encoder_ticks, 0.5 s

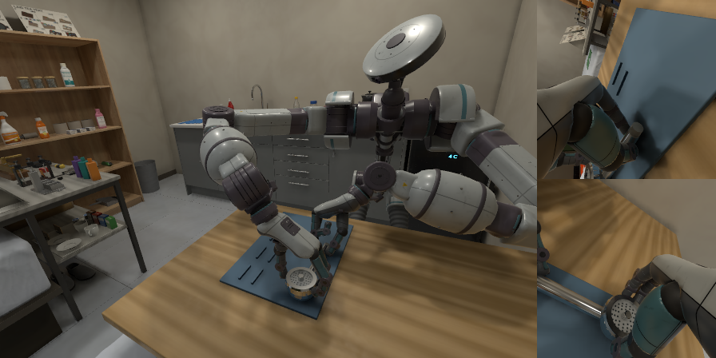R joints 136 55 -109 100 120 -50 -46, 738 -195 55, 0 -1 -100, 21 98 -1, 68, tips 21 15 153, 34 104 155, 9 103 154. L joints 97 26 -76 128 42 -65 -14, 577 -168 30, 58 -9 -81, 16 99 1, 6, tips 22 -39 153, 24 -75 154, 9 -56 78. Torso joints 292. Camera 1176 -66 485, -86 -37 -36, -37 93 -7
3593,2673,810,3184,3415,1475,1522,68,21,15,153,34,104,155,9,103,154,3153,2347,1187,3502,2524,1312,1889,6,22,-39,153,24,-75,154,9,-56,78,292

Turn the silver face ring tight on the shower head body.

3709,2695,665,3319,3047,1637,2188,53,22,31,152,33,97,155,9,95,153,3152,2347,1186,3501,2523,1312,1888,0,23,-53,149,26,-62,151,9,-56,78,293
